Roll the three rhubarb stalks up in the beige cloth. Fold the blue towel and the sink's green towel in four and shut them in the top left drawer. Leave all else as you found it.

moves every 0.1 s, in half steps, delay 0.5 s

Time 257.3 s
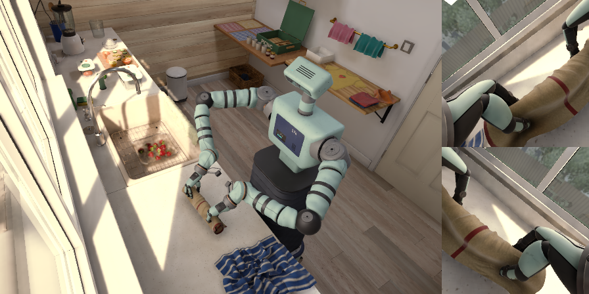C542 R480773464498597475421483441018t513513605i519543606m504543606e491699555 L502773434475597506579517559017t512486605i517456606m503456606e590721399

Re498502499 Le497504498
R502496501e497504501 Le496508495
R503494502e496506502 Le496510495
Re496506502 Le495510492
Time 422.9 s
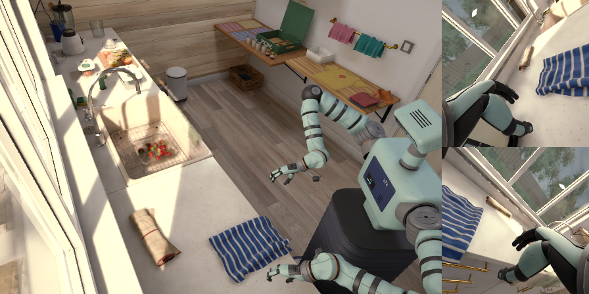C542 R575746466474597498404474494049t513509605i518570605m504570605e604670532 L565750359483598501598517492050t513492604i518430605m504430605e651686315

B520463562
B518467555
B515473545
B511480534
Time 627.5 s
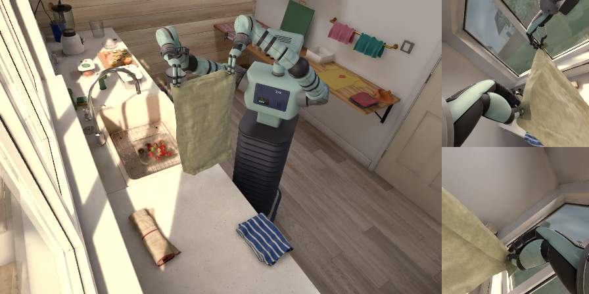C542 R465643494506588453527453416000t514537603i519547605m503544604e470665583 L518643524493596474525527593000t514463603i517452605m504456604e592642541

R473504527499506503500 L477502527509512516500
R470506531499506503500 L471504530510514518500
R464506533500506504500 L470506532511514519500
R463504536500506504500 L469506533511514521500
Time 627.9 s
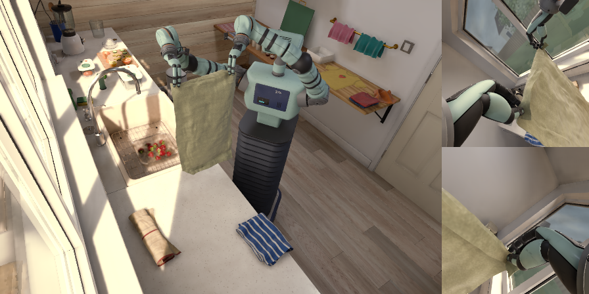C542 R465643495506588452526453416000t514537603i519547605m503544604e470666584 L518643524491596474526527593000t514463603i517452605m504456604e595638544

R466504537500506504500 L468504536512516523500
R466506537500506504500e486506532 L468504536512516523500
R464506537500506504500e486506534 L469506535511514521500
R466504537499506503500e488508533 L471506534511514521500
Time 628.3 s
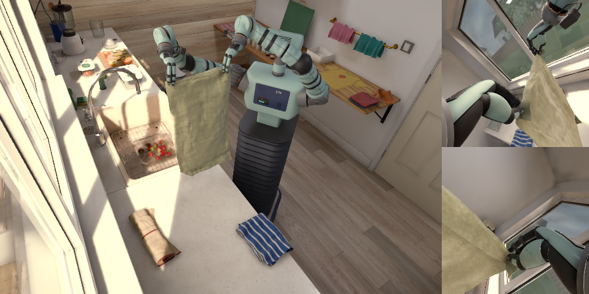C542 R457645501501588452524453415000t514537603i519547605m503544604e466668590 L510645531477596482531524592000t514463603i517452605m504456604e595640542

R469504533499506503500 L474504531511514519500
R473504529500506504500 L478504529509512516500
R479502527 L481504526508510514500
R481502526501504502500 L484502524507508512500
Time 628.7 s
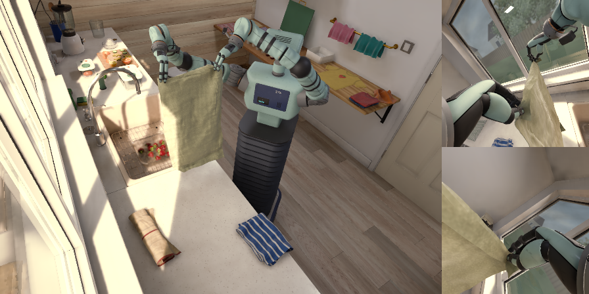C542 R449647508497587451521453414000t514537603i519547605m503544604e462670597 L502647538460592494537522590000t514463603i517452605m504456604e593643539

R482502523499506503500 L486500523507508512500
R482500525499506503500 L487500525509508511500
R484500524 L487502525508508509500e497502503
R484500524501504502500 L486500523507508510500t501486494e498498505
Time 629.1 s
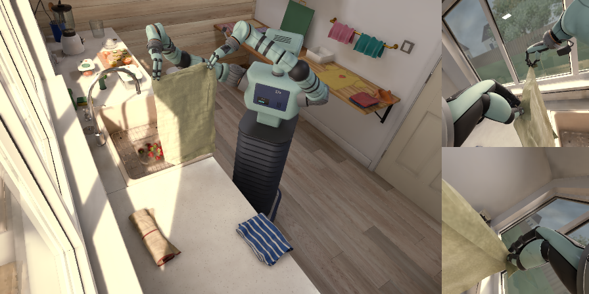C542 R442648515493587451519453414000t514537603i519547605m503544604e460671603 L495648544449586504543521588000t514463603i517452606m504456604e592645537

R485500522501504502500 L487500521507506510500
R486500519499504503500 L491500519506506508500
R487500516 L493500518505506507500
R491500515500502500500 L494500516505506507500
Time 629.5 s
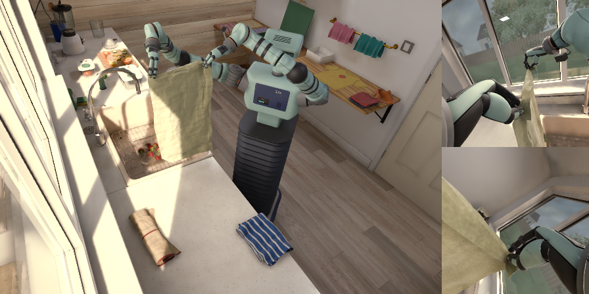C542 R438649520491587451517453414000t514537603i519547605m503544604e459672608 L491649549444582512546519587000t514463603i517451606m504456604e591647537

R495502513500502500500 L497502512
R495502509501502502500 L499502509502502504500
R498506505 L501506508
R502510504 L502512506
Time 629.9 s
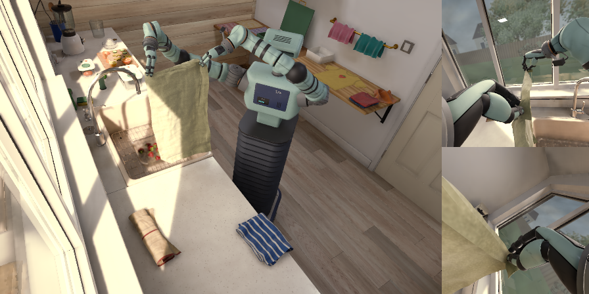C542 R434650524488586451516453413000t514537603i519547605m503544604e458672611 L487650553439577518549518586000t514463603i517451606m504456604e589648537

R502518504 L502518504
R499526503 L503524503
R499530503 L504530505
R501534502 L504534505
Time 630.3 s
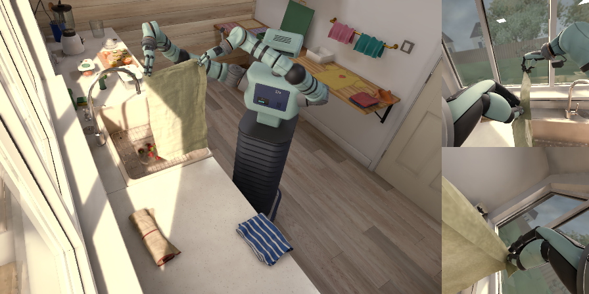C542 R432651526487586451515453413000t514537603i519547605m503544604e458673613 L485651555438576521550518585000t514463603i517451606m504456604e589649537

R501534502 L503534503
R501534502 L503534503
R503532503 L506530504
R503528503 L506526504
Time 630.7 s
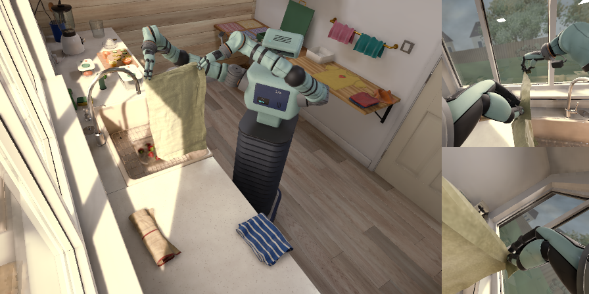C542 R432657526487586451515453413000t514537603i519547605m503544604e457676617 L485657555438575521550518585000t514463603i517451606m504456604e589651534

R503520501 L505520502
R503512501 L505512502
R504504498 L506504499
R505498496 L507500497499500498500
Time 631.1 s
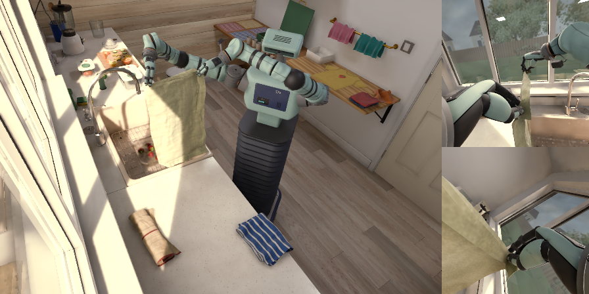C542 R432665526487586451515453413000t514537603i519547605m503544604e456679622 L485665556438575521550518585000t514463603i517451606m504456604e588653532

R509496490 L512496493498498496500
R512496486500498500500 L514496487496496495500
R515496480 L517496484493496494500
R516496478501498497500 L520496481495494493500
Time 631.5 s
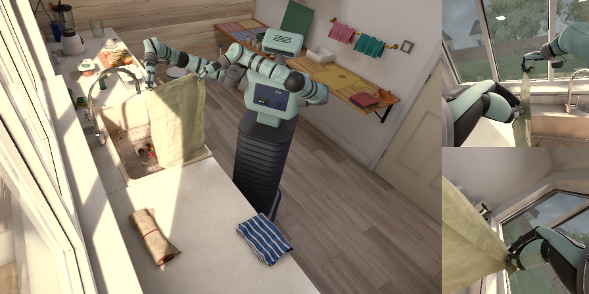C542 R432669526487586451515453413000t514537603i519547605m503544604e456680624 L485669556438575521550518585000t514463603i517451606m504456604e588655531

R518496475 L520496476494494492500
R520496472502498499500 L520494476492494491500
R520498472502498499500 L522494475492492491500
R520496472500498500500 L522496475492492491500
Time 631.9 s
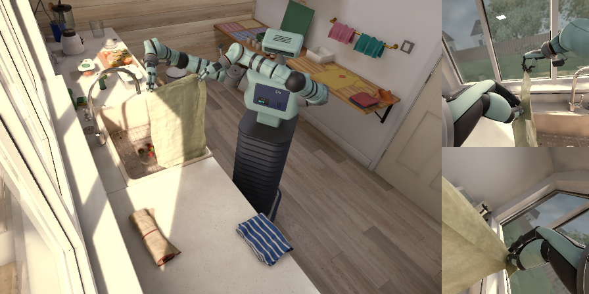C542 R434669523488587451516453413000t514537603i519547605m503544604e456680621 L487669552440578517548518586000t514463603i517451606m504456604e589654530

R520496472499496498500 L522496475492492491500
R519496474 L522494475493492490500
R518496477502498499500 L521494478493494490500
R521496478502496499500 L522496480492492491500
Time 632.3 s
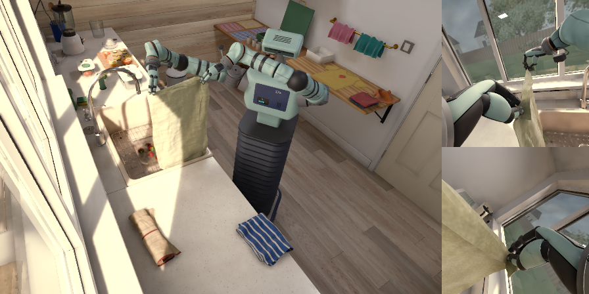C542 R437669517490587452516454413000t514537603i519547605m503544604e456681615 L490669546445583510545519587000t514463603i517451606m504456604e591652530

R524496479501496497500 L524496481492492491500
R526496480501496497500 L528494484491492489500
R528496479501496497500 L530494483489490490500
R529496481501496497500 L530496483489490490500
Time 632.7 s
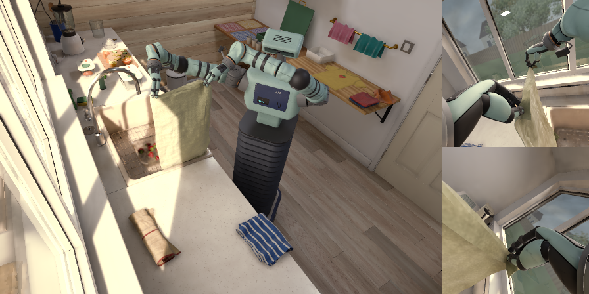C542 R441669511492588453518455413000t514537603i519547605m503544604e456681609 L494669541451587503542521588000t514463603i517451606m504456604e593650530

R530496483501496497500e505494487 L530496485490490487500
R531496482501494497500 L531496487490490487500
R531496482 L533496486493490488500
R531496482501496497500 L532496484493492488500
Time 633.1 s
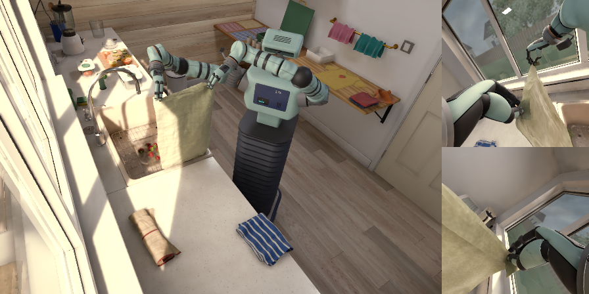C542 R446668506496589454520455413000t514537603i519547605m503544604e457681604 L499668536458590494538524590000t514463603i517451606m504456604e595648531

R531498482501496497500 L530496483493492488500
R529498481501496497500 L528496484495492489500
R527496482 L528496484496492491500
R527498482500496500500 L528498484498492490500
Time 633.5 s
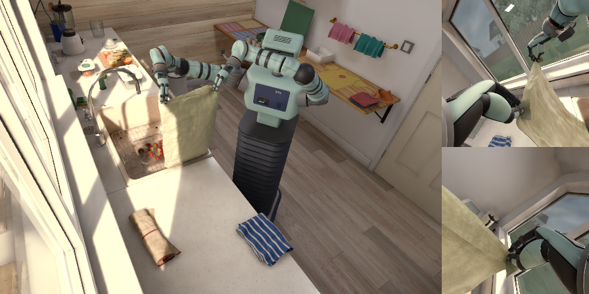C542 R452668502499589454522456413000t514537603i519547605m503544604e458679601 L505668532467593485533527590000t514463603i517451606m504456604e597645532

R527498482500496500500 L528498484498492490500
R527498482502498499500 L527498482499494492500
R529498481502498499500 L527498482501494491500
R529500481 L527500482501492491500
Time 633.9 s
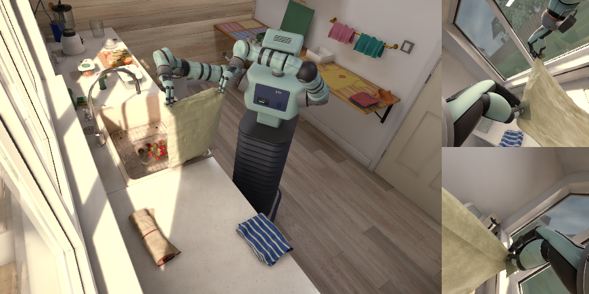C542 R458668497502589455524456413000t514537603i519547605m503544604e459679596 L511669527476595479530528591000t514463603i517451606m504456604e599643532

R527500482499498498500 L527500482499492492500
R525500483501496497500 L526500484499492494500
R523500483 L524500485499494494500
R521500484 L522500486499494494500
